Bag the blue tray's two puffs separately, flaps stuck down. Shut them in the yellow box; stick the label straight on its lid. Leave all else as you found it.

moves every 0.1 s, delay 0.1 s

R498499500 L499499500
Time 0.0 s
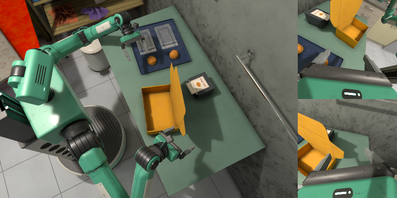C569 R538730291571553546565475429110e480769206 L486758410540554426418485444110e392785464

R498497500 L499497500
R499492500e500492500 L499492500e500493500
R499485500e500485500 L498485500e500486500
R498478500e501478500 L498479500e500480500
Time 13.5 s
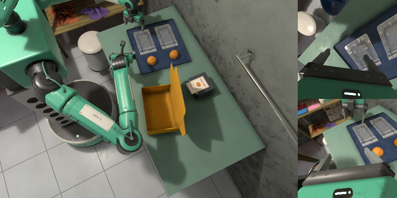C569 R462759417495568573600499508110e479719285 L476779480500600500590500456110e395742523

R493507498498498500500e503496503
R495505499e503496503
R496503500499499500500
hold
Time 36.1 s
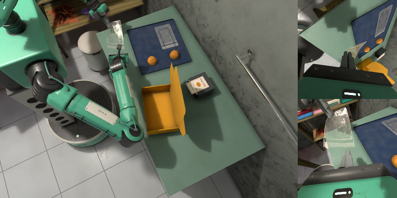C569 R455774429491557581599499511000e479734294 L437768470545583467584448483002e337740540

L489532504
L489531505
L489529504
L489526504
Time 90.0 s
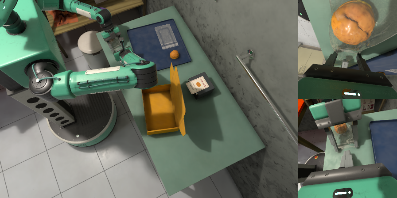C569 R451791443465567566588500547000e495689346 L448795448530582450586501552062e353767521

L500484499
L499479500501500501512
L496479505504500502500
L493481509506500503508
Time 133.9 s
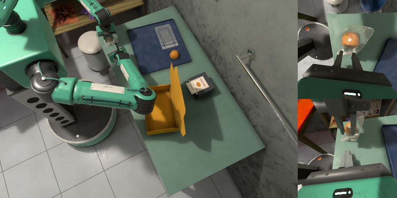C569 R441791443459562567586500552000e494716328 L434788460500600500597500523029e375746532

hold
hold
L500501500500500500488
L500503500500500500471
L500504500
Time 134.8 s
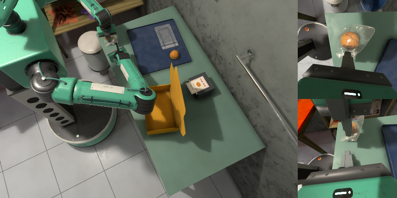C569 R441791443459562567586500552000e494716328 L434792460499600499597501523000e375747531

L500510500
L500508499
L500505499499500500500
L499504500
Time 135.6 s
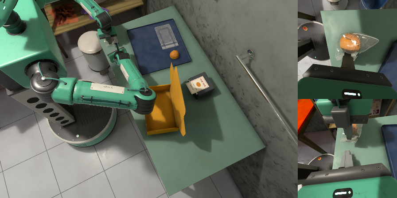C569 R441791443459562567586500552000e494716328 L434796460500600498597500523000e373748531

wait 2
L499495499
L498488499499500500500
L498480499
L498475499499500500510
L500474496497500499500
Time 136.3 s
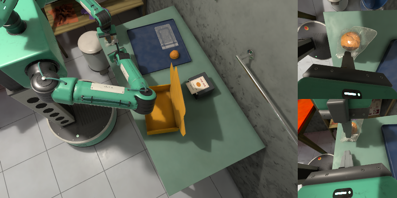C569 R441791443459562567586500552000e494716328 L434792460500600497597501523000e373747532

L501476492495500499525
L501479489494500499500
L502481487493500498511
L502484488493500498500
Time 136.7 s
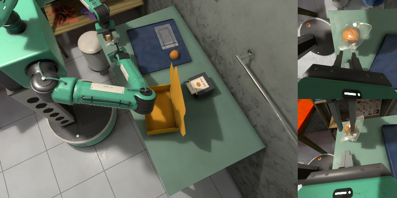C569 R441791443459562567586500552000e494716328 L434782458501600491597501523029e375744532

L501488490494500499500
L500493494
hold
hold
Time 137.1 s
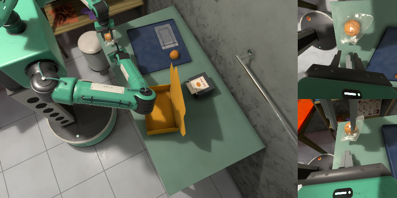C569 R441791443459562567586500552000e494716328 L435777454503599483597501523040e376744532

hold
L497496508
R498498500 L495492518
R499492501498502499500 L493489527499500499500
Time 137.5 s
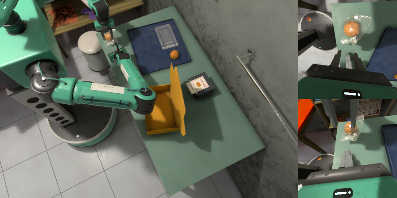C569 R441791443459562567586500552000e494716328 L435776456503599483597501523040e375744533

R498485503495503498510 L491487533499500499503
R498478505492505497507 L489487540500500500500
R498476507490507496512 L488487544
R497480512489508495500 L488489547500500500503
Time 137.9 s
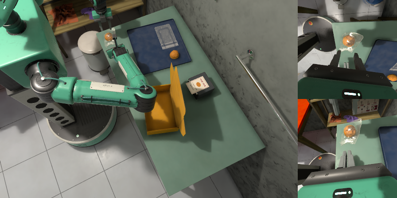C569 R441785445465568564588501547006e494713330 L431771471503598482597501523043e363737540

R495485516489508495523e502490531 L488489548500500500506
R493491520490508496500e500491539 L488489548
R492495523490508496524 L488489547
R491498524490508496500 L490491540
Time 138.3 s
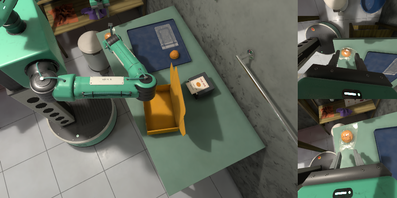C569 R439780452476580556593502536050e495710341 L426767492503598482597501523049e346727545

R491499524489507495526 L492493531
R492499524489507495500 L495496516
R492498523490508496516e488487548
R492498520491507497500e488488541
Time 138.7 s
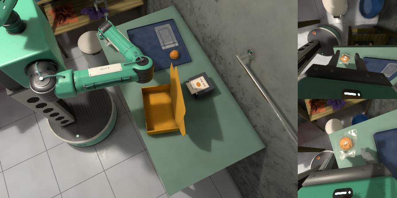C569 R435779463487589544597501526097e492707361 L424765503503598482597501522049e336721547

R494498515493505497500e490493530 L500498498
R496499507
hold
R500499499
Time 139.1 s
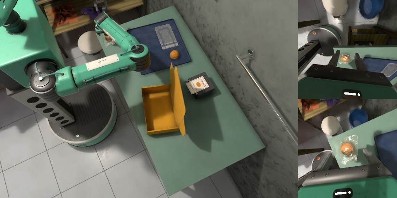C569 R433779468493593537598500520100e488703374 L424765503503598482597501523049e336721547

R500499499500500500500
hold
R499500500
R498505502
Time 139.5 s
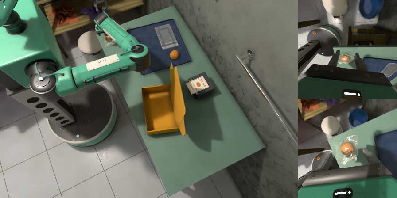C569 R433779469493593537598500520100e488703375 L424765503503598482597501523049e336721547

R497512505500500500497
R497518507
R497521507
R497520505
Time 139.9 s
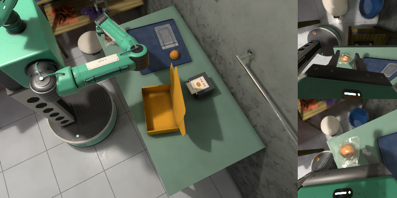C569 R432785471493593536598500520097e487707377 L424765503503598482597501523049e336721547

R498517502
R499513500
R500510499
R500505499
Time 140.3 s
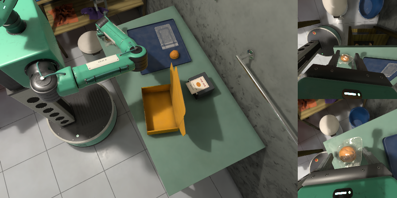C569 R432792473493593536598500519097e485712379 L424765503503598482597501523049e336721547

hold
hold
R499499498500500500497
R499499498500500500496
hold
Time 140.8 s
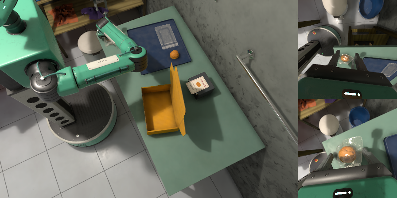C569 R432793473493593537598500520094e485713379 L424765503503598482597501523049e336721547

R500499499501500500497
hold
R499499499500500500497
hold
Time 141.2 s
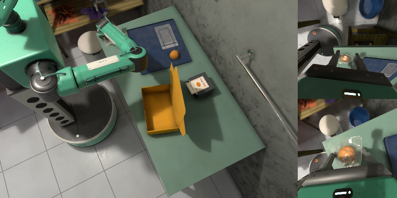C569 R432793472493593537598500520090e485713379 L424765503503598482597501523049e336721547

R500499499500500500497
R500499499
R500499499500500500497
hold
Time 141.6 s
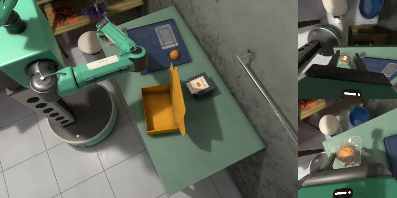C569 R432793473492593537598500520084e485713379 L424765503503598482597501523049e336721547

R499499499500500499497
hold
R499499499500500500497
hold
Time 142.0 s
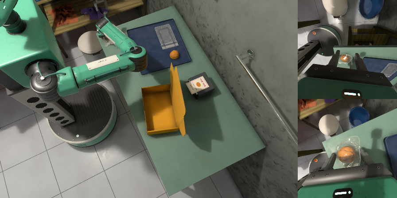C569 R432793473493593537598500520078e485713379 L424765503503598482597501523049e336721547

R500499499501500500497
hold
R500499498500500500497
hold
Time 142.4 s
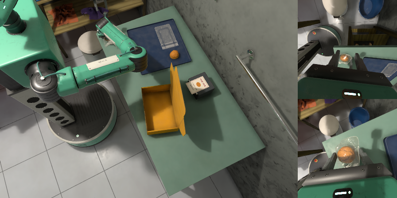C569 R432793473493593537598500520069e485713379 L424765503503598482597501523049e336721547

R499499499500500500497
hold
R499499499500500500497
hold
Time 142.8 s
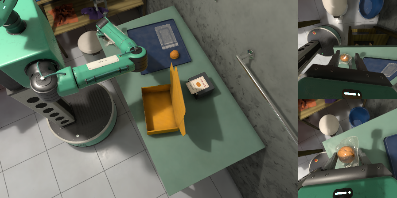C569 R432793473493593537598500520066e485713379 L424765503503598482597501523049e336721547

R500499499500500500497
hold
R500499499500500500497
hold
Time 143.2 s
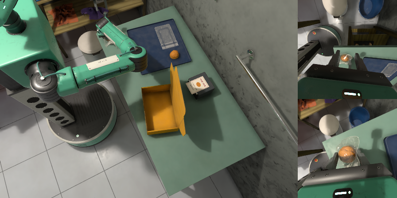C569 R432793473493593537598500520057e485713379 L424765503503598482597501523049e336721547

R500499499500500500497
hold
R499499499501500500497
hold
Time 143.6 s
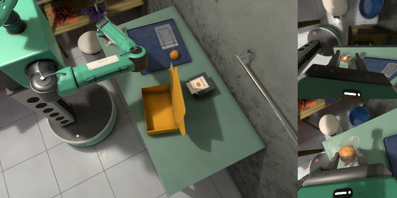C569 R432793473493593536598500520054e485713379 L424765503503598482597501523049e336721547

R499499498500500500497
hold
R500499499500500500497
hold
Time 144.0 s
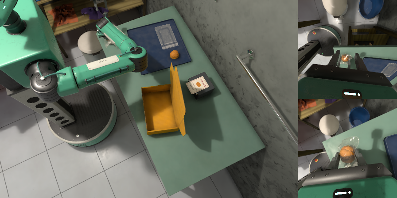C569 R432793472493593537598500520049e485713379 L424765503503598482597501523049e336721547

hold
hold
hold
R499492499e500494502
R499485499e501488502
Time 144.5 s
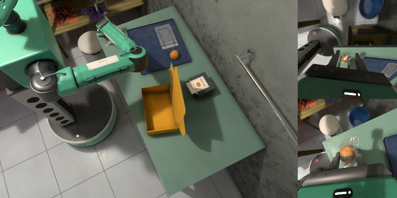C569 R432792472492593537598500520046e485713379 L424765503503598482597501523049e336721547

R499481499
R500483499
R500488499
hold
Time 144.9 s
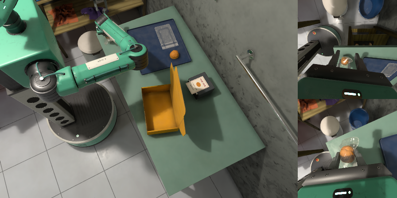C569 R432786473493593537598500520046e486709379 L424765503503598482597501523049e336721547

hold
hold
R500486497
R501471494
R505461488
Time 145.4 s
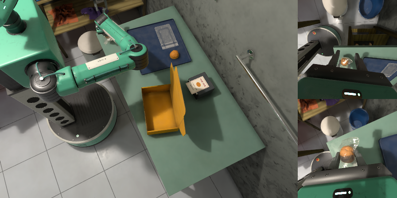C569 R432784472492593537598500520046e486707378 L424765503503598482597501523049e336721547

R509461482
R517469473499501499500e511476472 Le501500500
R524481464498501499500e512482464 L502499499
R529490457498501500500e513487454 L512501497501502500500
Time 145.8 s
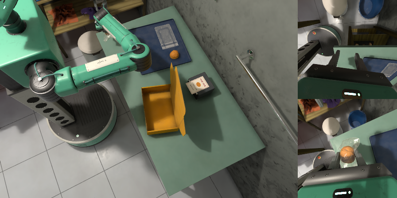C569 R436769465493593537598500519046e490697370 L424765503503598482597501523049e336721547

R531494454498501500500e512493448 L525504495502506499500
R533495453498502499500e509493447 L538506494503509499500e543517495
R533495453497502499500e506493447 L545507493503510499500e551516492
R532494454e502492448 L549506493504511499500
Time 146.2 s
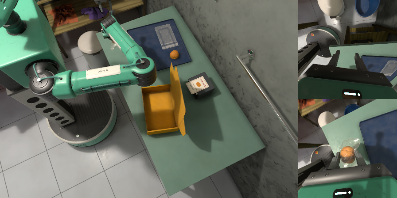C569 R449766447495594534599499517046e495693349 L433767501503599484599500515049e347726546

R532496453497501500500 L549508493504511499500
R532495453497501500500 L550507493504511499500
R532495453498502499500 L549507493503512499500
R532495453498502499500e490495448 L549507493503512498500
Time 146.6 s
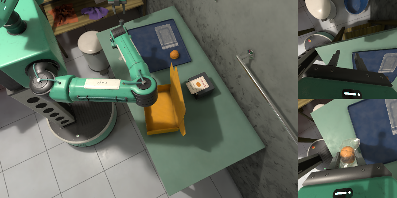C569 R463764428496595531599500515046e495690325 L454770499501599488600499499049e369731541

R532494453497501499500 L549507493504511498497
R532494454497501499500 L549508493504511499500
R532495454 L550508494503511499497
R532495454498502500500e481499455 L550507494503511499500
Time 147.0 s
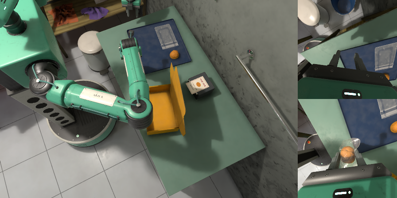C569 R479762406498596528599498513046e488689298 L478774496500600493598498480045e393732530

R532495454498502500500e480499460 L549507494504511499500
R530497453498501499500e479503463 L549507494504512499500
R528499452498501499500e478505464 L548507494503511499497
R527500452e477504467 L541506495503509499500
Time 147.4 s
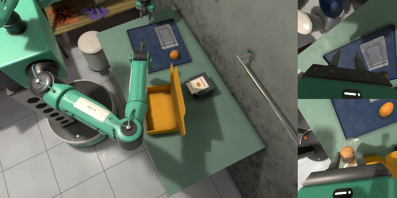C569 R492761386499597526599498511046e478690280 L499778493499600497593500464042e411728517

R525502451 L531504497502507499500
R524503451499500500500 L517503500501504499500
R522504452
R521507458 L499500501
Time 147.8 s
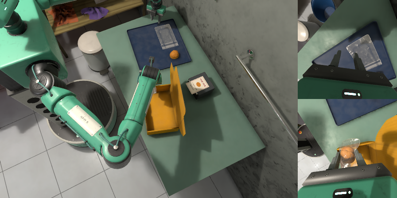C569 R502762368499597525599498511046e470692269 L511779491500600500590500456042e419726509

R520511466 L498499501500500499500
R516515480
R511516493
R505510501
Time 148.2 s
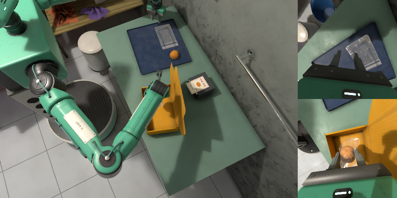C569 R512768353499597525599499511046e464695263 L511779492500600500590500456042e419726510

hold
R498499501 L498499500
R498499500
hold
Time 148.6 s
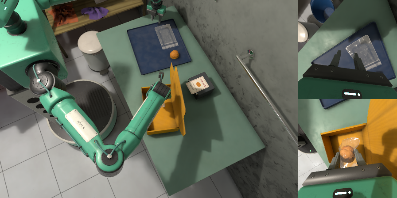C569 R513770353499597525599498511046e464695263 L511779492500600500590499456042e419726510

hold
R499498501
hold
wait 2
R499506502
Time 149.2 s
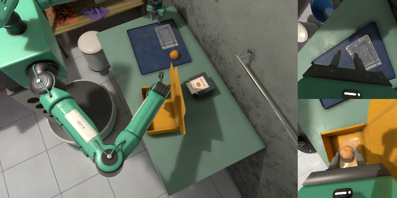C569 R513769353499597524599498511046e464695263 L511779492500600500590499456042e419726510

R499515503e507500507
R499521502e508501508
R499523502
R499524501
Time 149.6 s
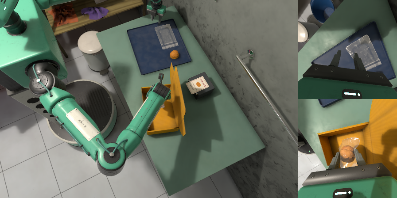C569 R513776354499597524599498511046e466696265 L511779492500600500590499456042e419726510

R499523500
R499522500
R498521500
R499518501
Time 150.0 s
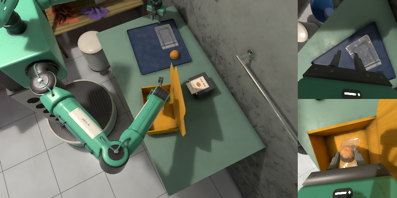C569 R513786354499597524599498511046e468698267 L511779492500600500590499456042e419726510

R499514500
R499507500
hold
hold
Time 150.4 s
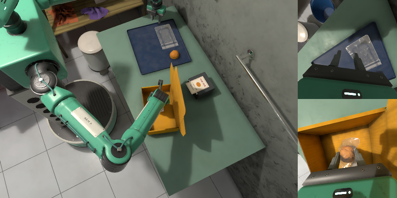C569 R513792354499597524599498511046e469700268 L511779492500600500590499456042e419726510

hold
hold
R499499501500500500532
hold
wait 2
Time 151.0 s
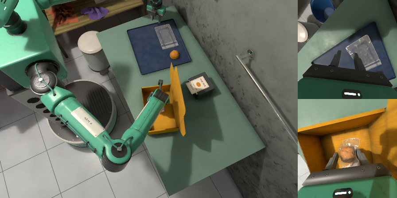C569 R513792355499597525599498511072e469700268 L511779492500600500590499456042e418726510

R498498500
R498493500
R499487500
R499481500
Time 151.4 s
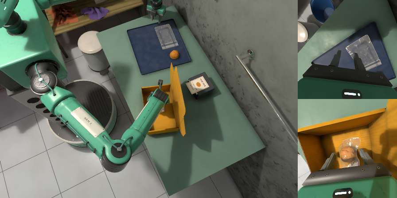C569 R513791354499597525599498511078e469700268 L511779492500600500590499456042e419726510

R498477500
R497473500e497492496
R496469500e496491497
R495467500e495491496
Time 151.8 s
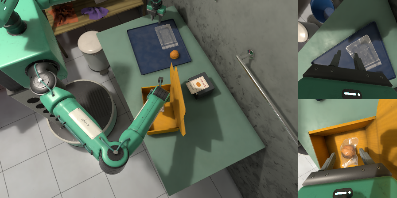C569 R513782354499597525599498511078e467698266 L511779492500600500590500456042e418726510

R495466500
R495469500
R495476500
R497486500
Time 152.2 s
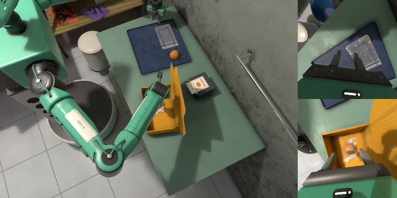C569 R511769354499597525599498511078e464695263 L511779492500600500590499456042e419726510

hold
hold
hold
R498499501 L500512498500501500500
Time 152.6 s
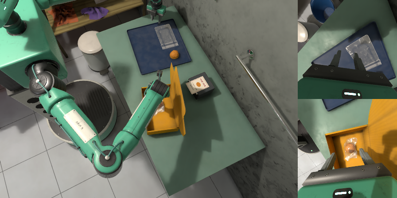C569 R511766354499597524599498511078e463694262 L511779492500600500590499456042e419726510

L502525496500501499500
L503532495500501499500
L503528496500501499500
L501517497
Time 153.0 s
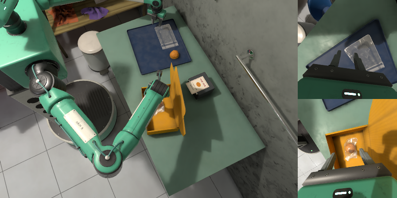C569 R510766354499597524599498511078e463694262 L512790490501600500589499455042e419731506

L499505499
hold
hold
hold
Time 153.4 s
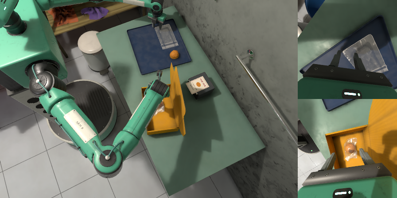C569 R510766354499597525599498511078e463694262 L513793489501600500589499454042e419732505

R499499500
hold
hold
L498498501
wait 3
L499500500
L499501500
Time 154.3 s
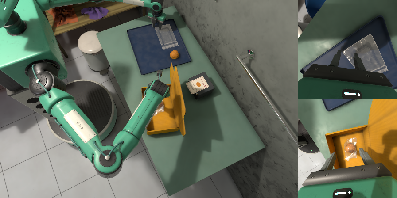C569 R510766354499597525599498511078e463694262 L512793489501600500589499454042e419732505

L498502501
L498503501
L499504500
L499504500
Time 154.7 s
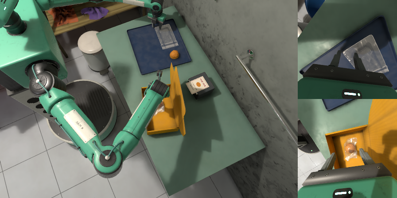C569 R510766354499597525599498511078e463694262 L512794490501600500589499454042e419732505

L499503500
L499503500
L499503500
L498504500
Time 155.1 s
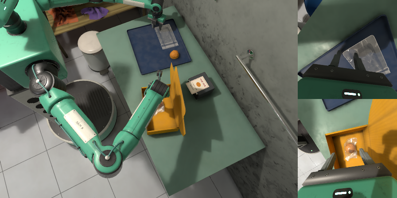C569 R510766354499597525599498511078e463694262 L512796489501600500589499454042e419733505

L498499500
hold
L499499501
hold
